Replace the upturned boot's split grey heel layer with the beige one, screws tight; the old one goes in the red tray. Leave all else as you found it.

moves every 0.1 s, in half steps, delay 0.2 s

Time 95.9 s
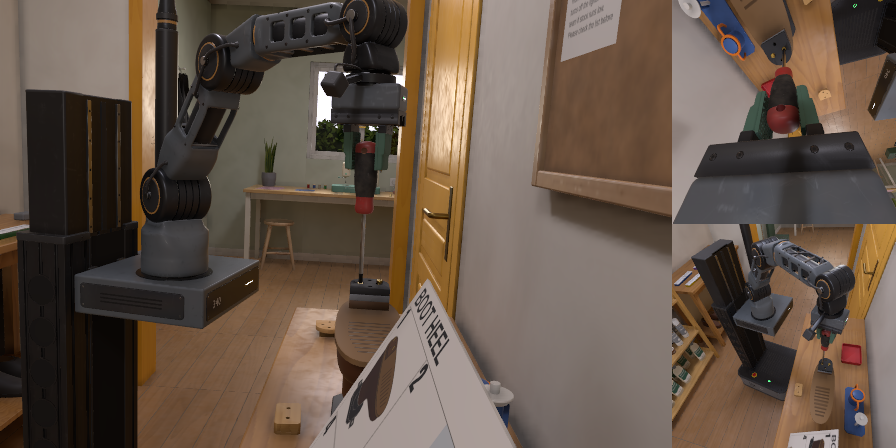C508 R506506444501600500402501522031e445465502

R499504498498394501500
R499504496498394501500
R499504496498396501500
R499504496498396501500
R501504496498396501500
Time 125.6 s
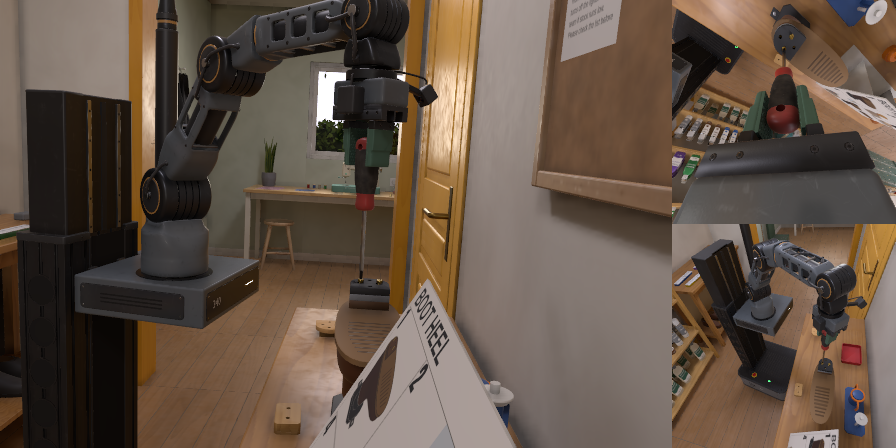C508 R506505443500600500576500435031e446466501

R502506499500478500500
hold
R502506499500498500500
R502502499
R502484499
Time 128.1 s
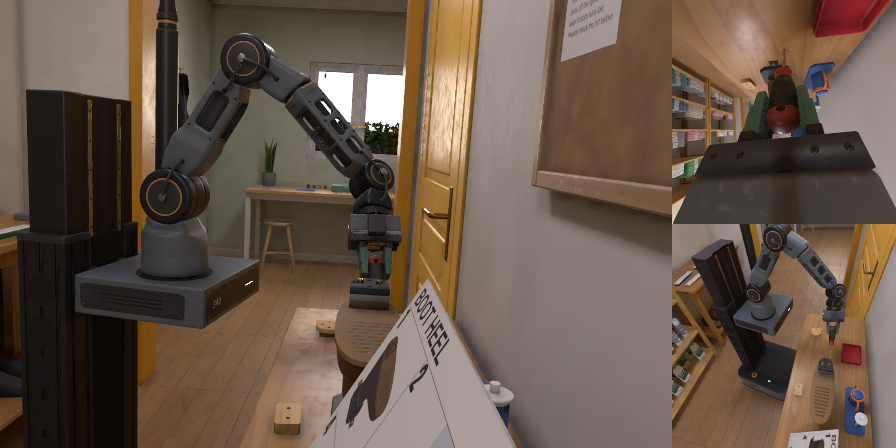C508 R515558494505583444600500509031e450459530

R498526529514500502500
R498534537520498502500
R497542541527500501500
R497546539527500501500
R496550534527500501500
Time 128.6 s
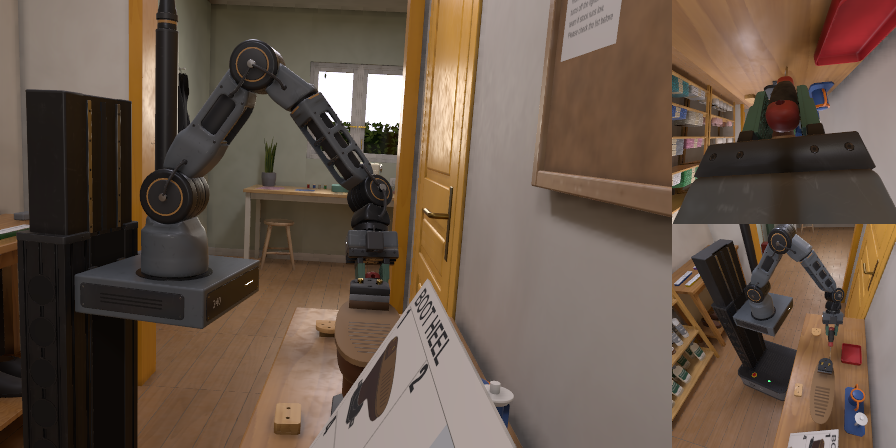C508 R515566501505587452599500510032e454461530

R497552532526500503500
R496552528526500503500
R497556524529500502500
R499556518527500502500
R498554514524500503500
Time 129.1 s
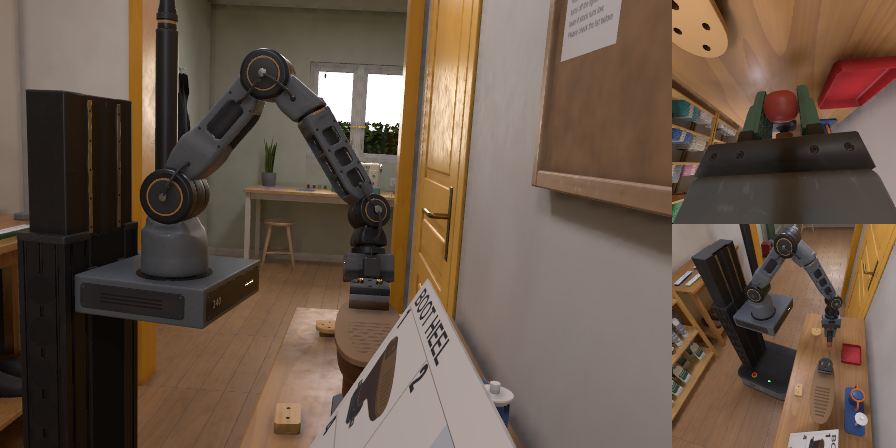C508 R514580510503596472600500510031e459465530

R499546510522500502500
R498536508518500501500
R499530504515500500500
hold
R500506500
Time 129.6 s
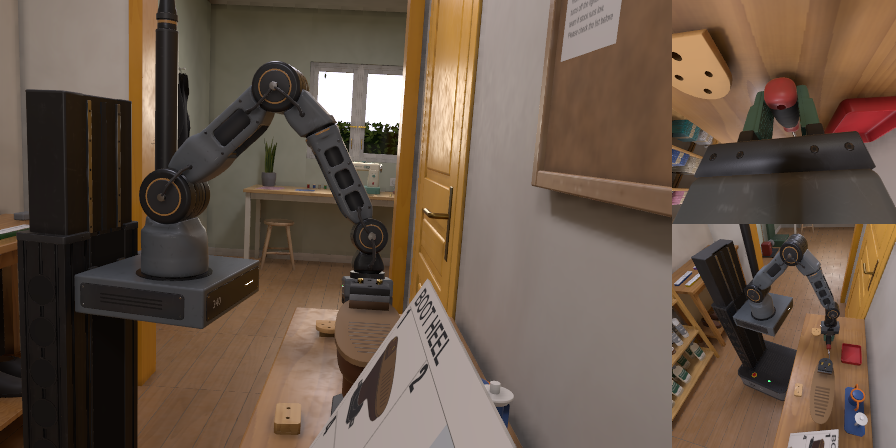C508 R514592513501599488599500510032e466472526

R500506500504500501500
hold
hold
R500506500504500501524
hold
hold
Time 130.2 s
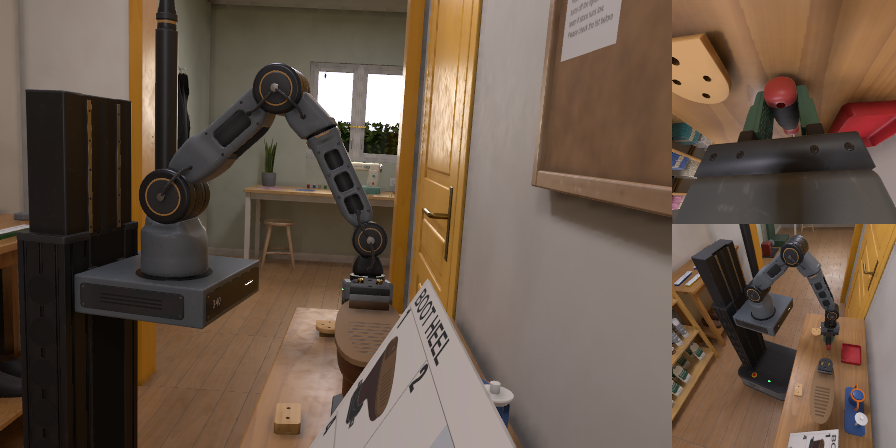C508 R514593513501600490600500510031e467472525

hold
hold
hold
hold
hold
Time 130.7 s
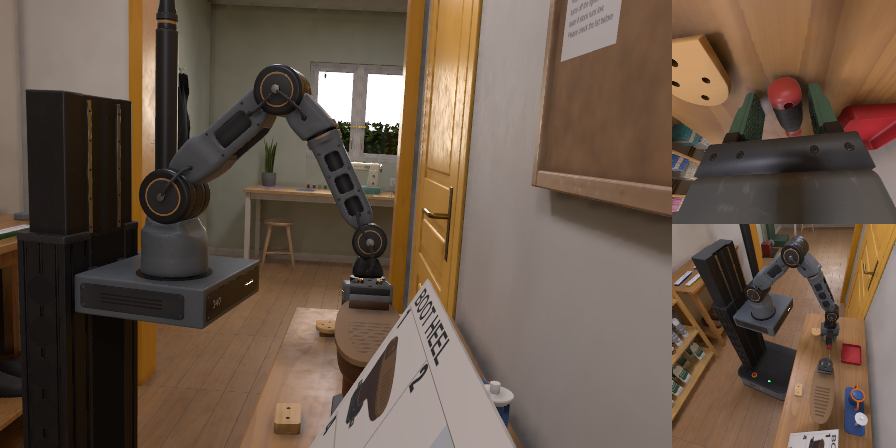C508 R514593513501600492600500510055e467473525

R500466500500500500517
R499430498
R496410484494502500500
R497404466487504500500
R497408445485504502500
R496416428483504501500
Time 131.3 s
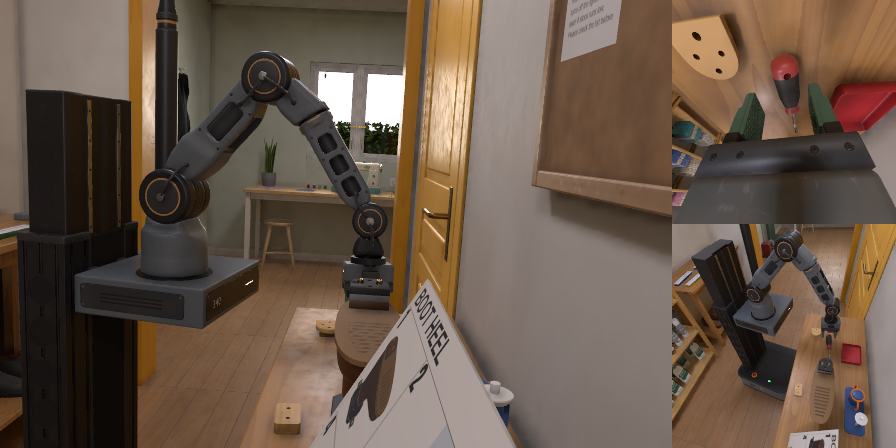C508 R513581512501600490600500509058e460466526

R496426413484504499500
R493436408485504500500
R492442404483504501500
R494446400483504501500
R494450400484504499500
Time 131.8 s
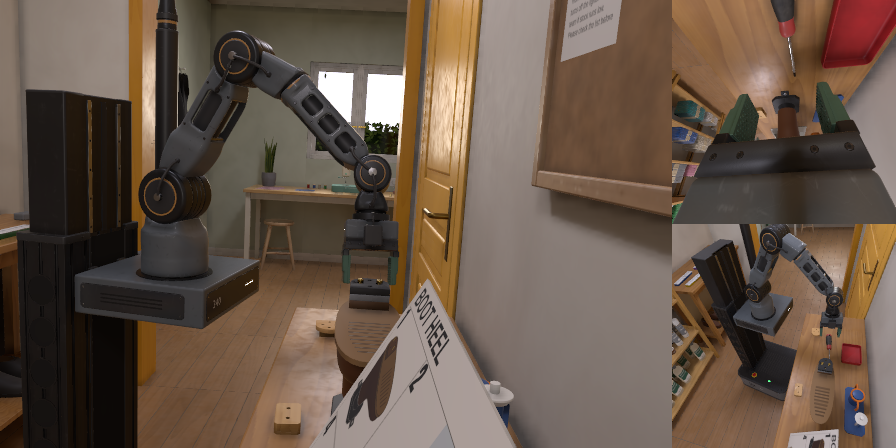C508 R512558492501597476600501505072e448459524

R492452398484504499500
R493454396484504499500
R493458396484504499500
R493464396484504499500
R494470398484504499500
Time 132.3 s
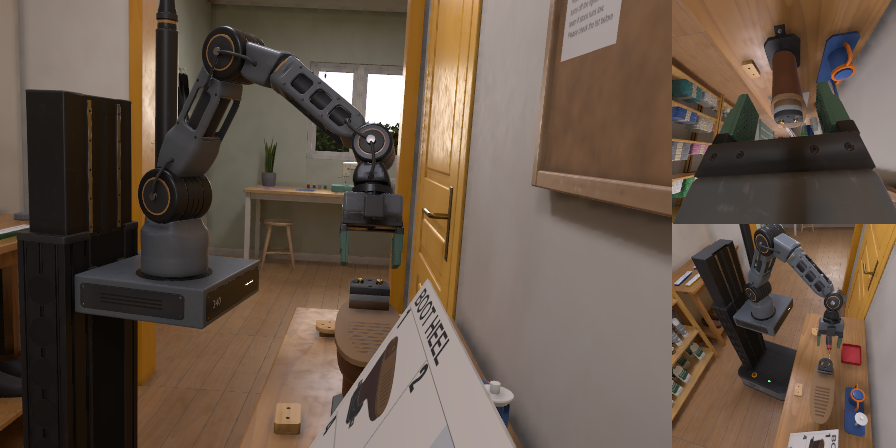C508 R511544464500592462600501501072e445459518

R496490413485502500500
R496508436490502499500
R499510468494500500500
R501504490
R500500500498500499500
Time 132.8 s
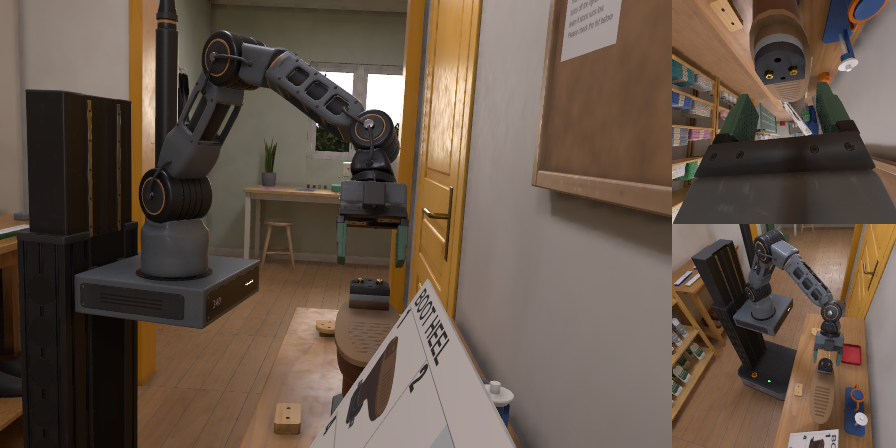C508 R509539439499587451600500498072e447462509

R500502500
hold
hold
hold
R501516498500502500500
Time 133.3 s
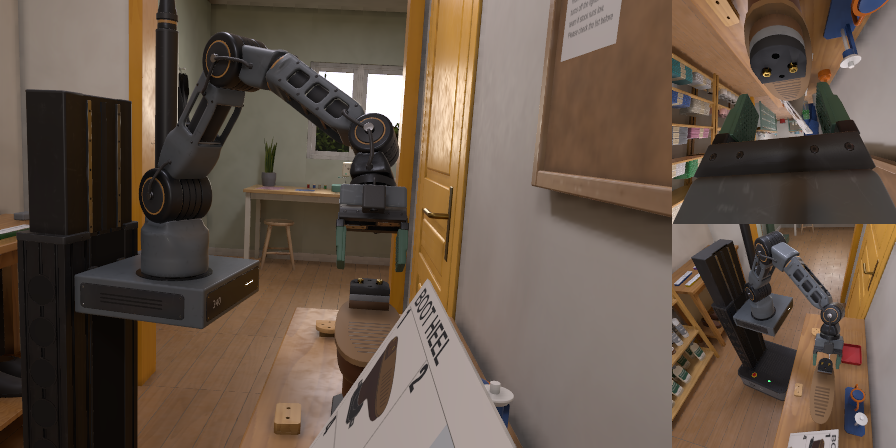C508 R509540438499586449600500498072e447463509

R501530498
R501532498500502500500
R500526500
R500520500
R500516500
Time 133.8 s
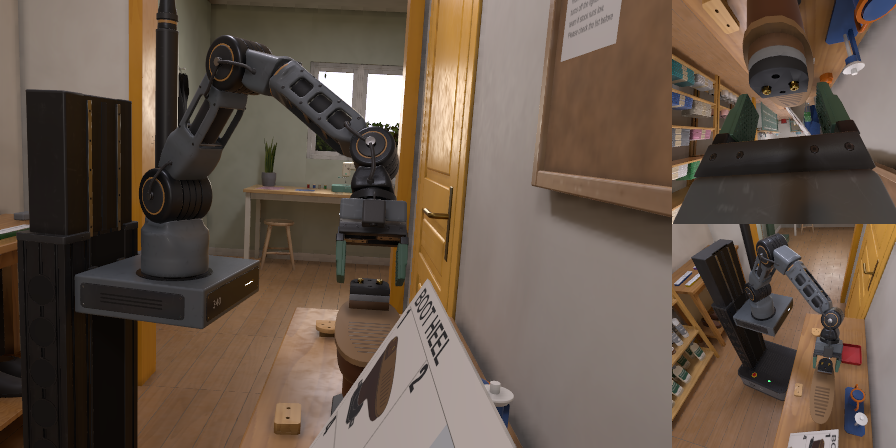C508 R509545438498586449600500497072e449464508

R500508500
hold
hold
R500500500500500500460
R500500500500500500460
R500500500500500500460
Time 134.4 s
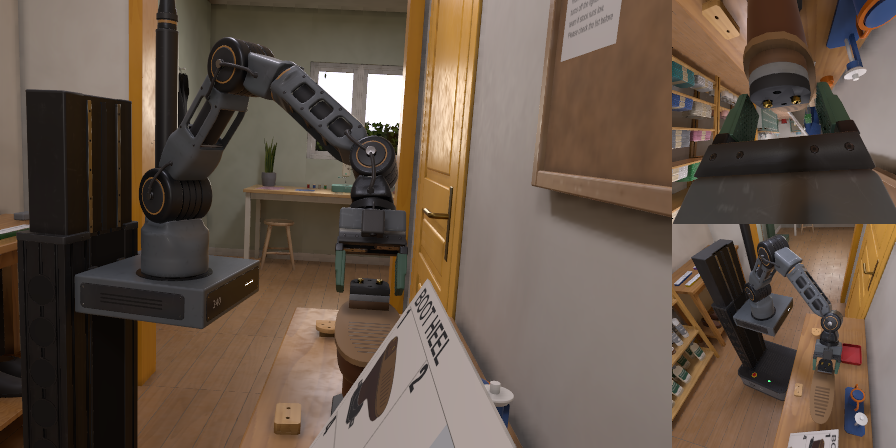C508 R509548438498586449600500497072e450465507

R500500500500500500460
R500500500500500500460
R500500500500500500490
R500500500500500500490
R500500500500500500490
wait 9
R500486500
R501470498
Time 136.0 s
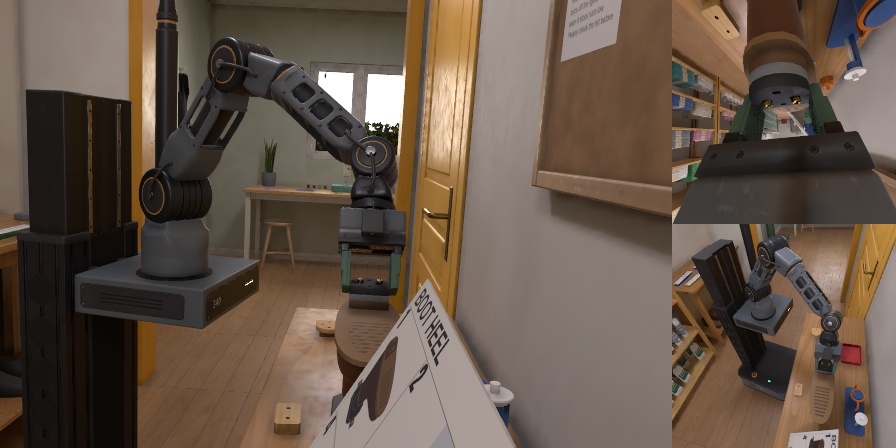C508 R509548438498586449600500497056e450465507

R500450485
R499442468
R496462436
R495490409
R495522411
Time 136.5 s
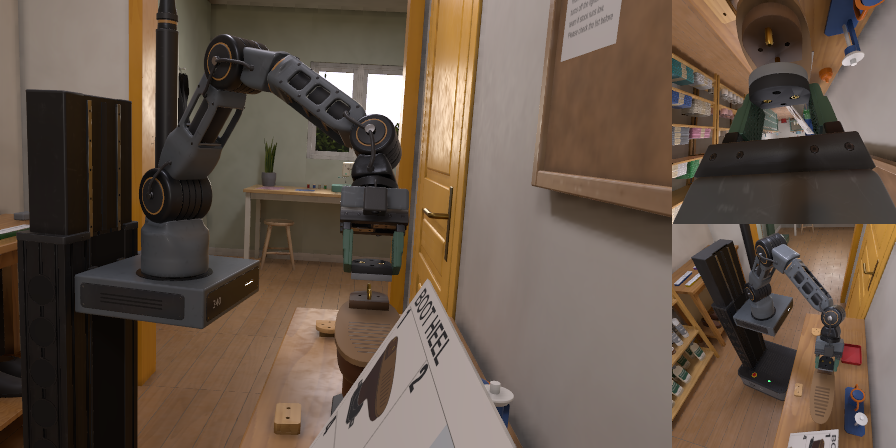C508 R510538434498586449600500497056e448464507

R496540428
R499542460
R501538484
R499530498
R499522502
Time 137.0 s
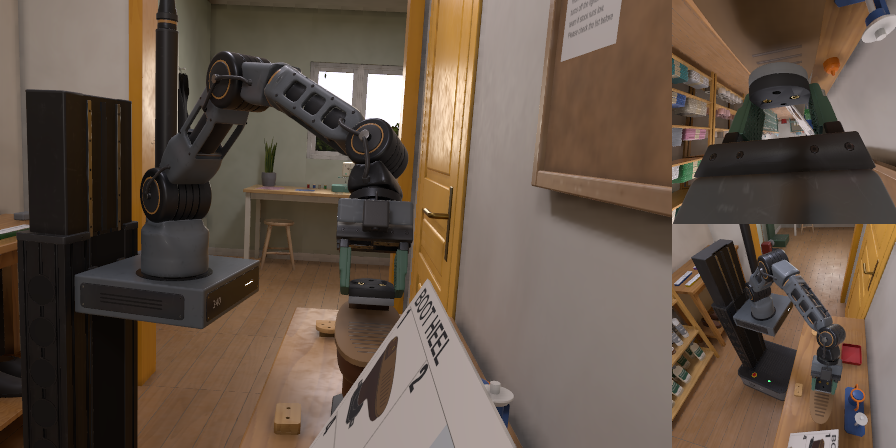C508 R509544415498586450600500497056e452473495

R500516500
R500514500
R500512500
R500510500
R502506501
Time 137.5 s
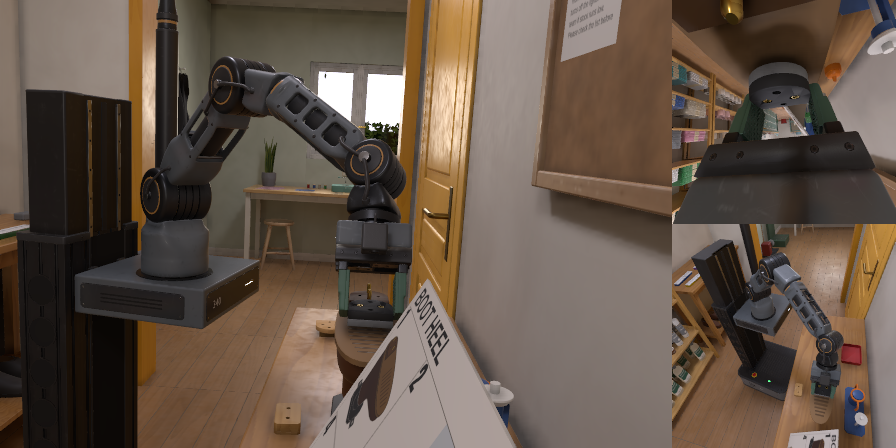C508 R509550414498586449600500497056e453475494

hold
hold
R500502500500500500516
hold
hold
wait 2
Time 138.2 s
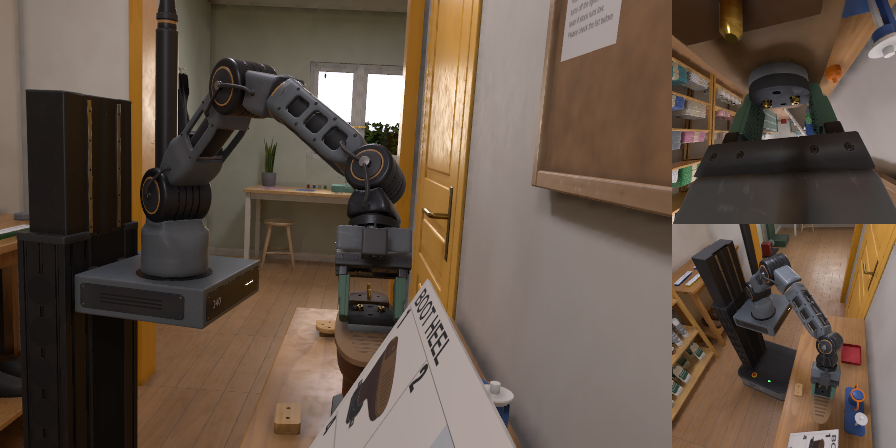C508 R509551414499586449600500497056e454476494

hold
hold
hold
R500470515501504498500
R501438534504512495500
R499424554511532482500
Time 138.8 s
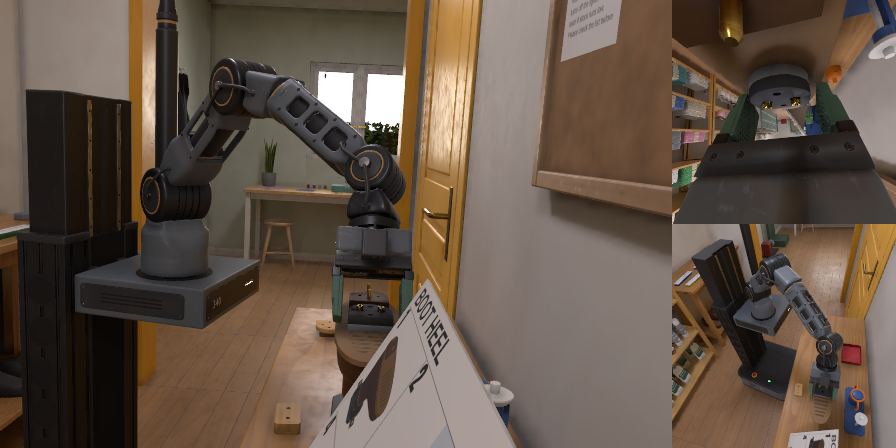C508 R509551414498586450600500496072e454476494

R498430570520554473500
R497448589523564471500
R493470604522568473500
R491498610523570478500
R490520607523570480500
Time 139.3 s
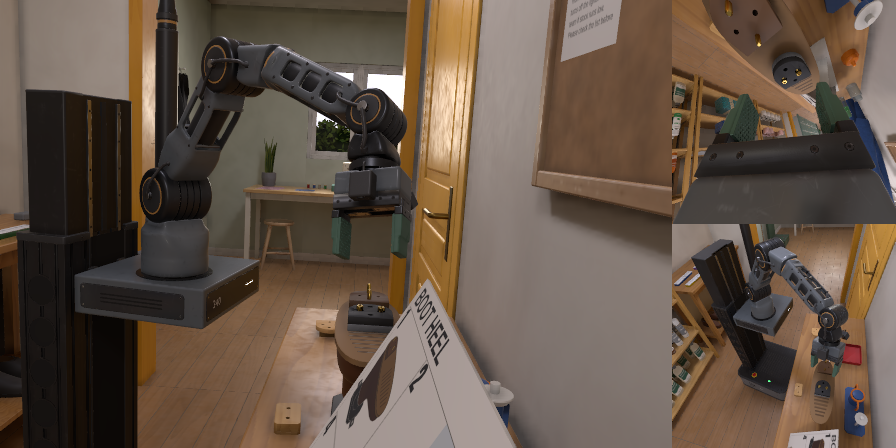C508 R508534433498593463587484454072e448466503

R490536605524570482500
R488544605523570486500
R487550600522572490500
R488556599523574492500
R489560597524574495500
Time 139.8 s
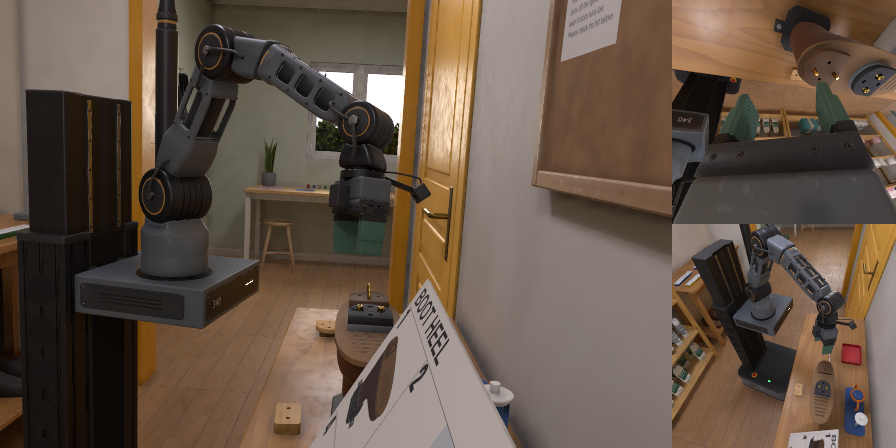C508 R504541463497599485536487408072e442459513

R489562595523572498500
R487562594522572502500
R487562596524574505500
R487560594522572509500
R487562594521572512500
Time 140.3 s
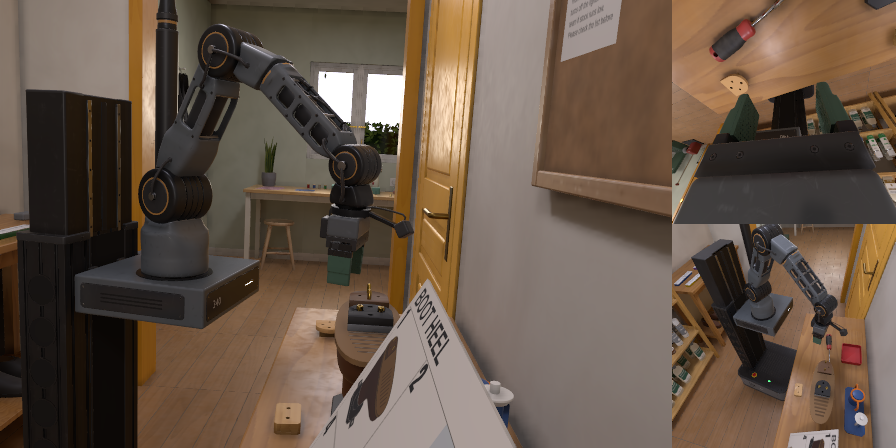C508 R501557489496600508467506406072e443458518

R489562597523572515500
R489560595522570517500
R487560594521570521500
R488558592522568525500
R490548578519556522500
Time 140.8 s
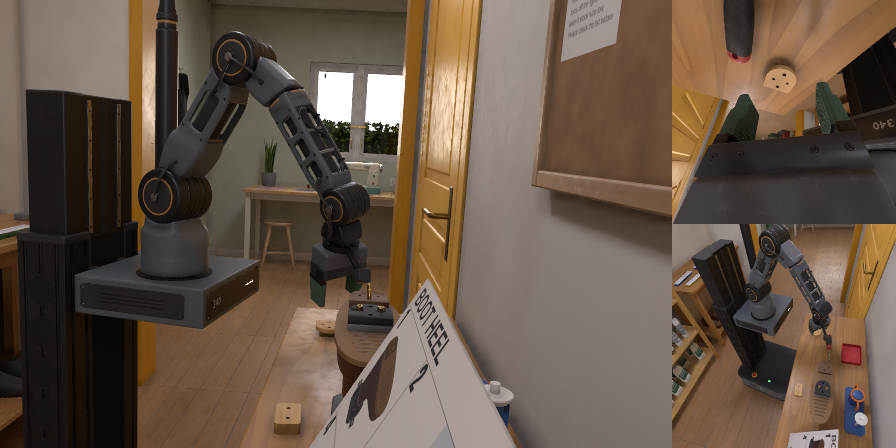C508 R497574515495595530414512450072e449460519

R491536558514542517500
R492522533509524511500
hold
hold
hold
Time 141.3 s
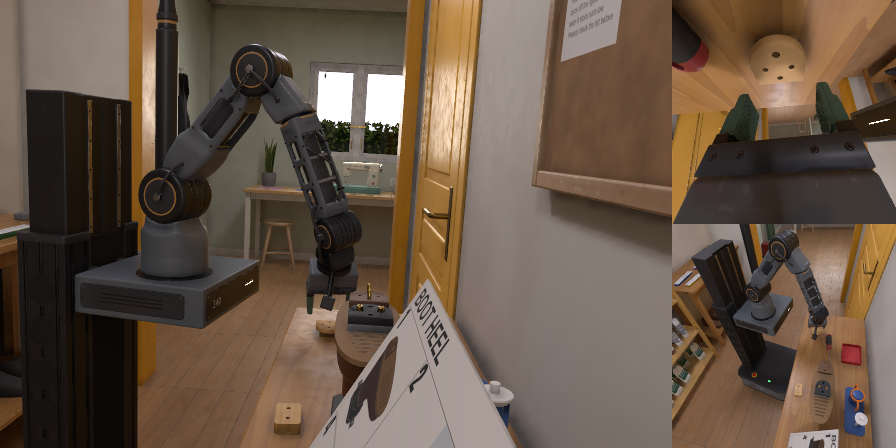C508 R495584531494590544401500488072e457465521

R502516501500510500500
R502530499500518500500
R501528498500514500500
R498520499
hold
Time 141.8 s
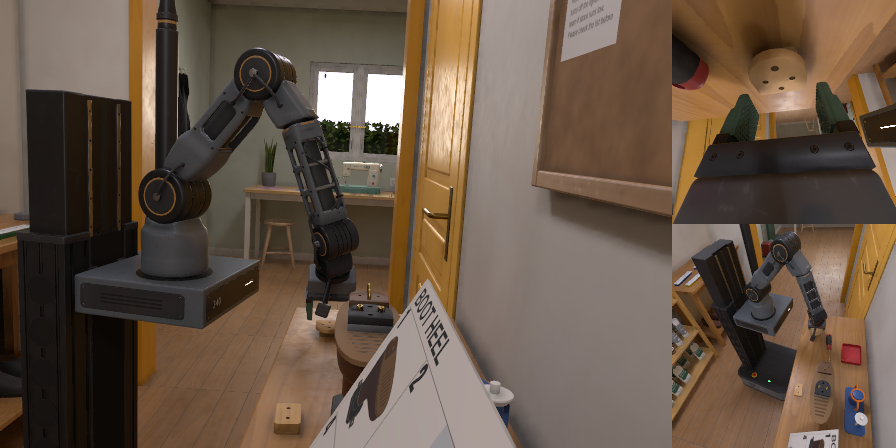C508 R495588530498590544400500496072e459467520

R500504500
hold
hold
R500498500500500500460
R500498500500500500460
R500500500500500500460
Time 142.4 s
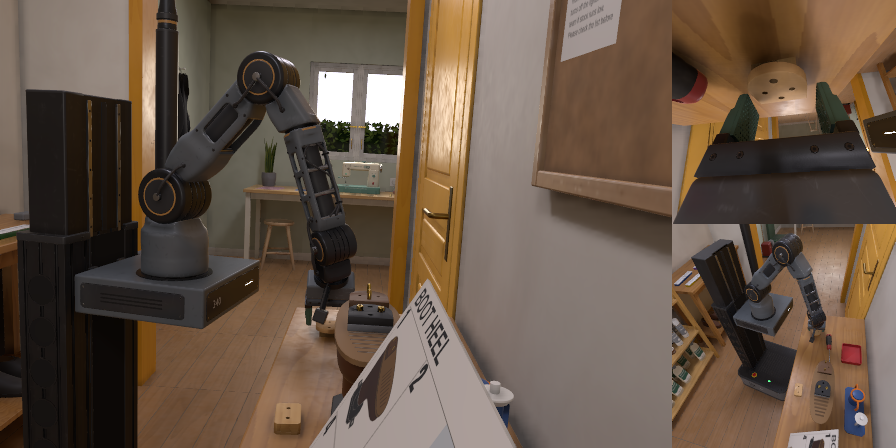C508 R495590530499590544400500497072e461468519

R500500500500500500460
R500500500500500500460
R500500500500500500490
R500500500500500500490
R500500500500500500490
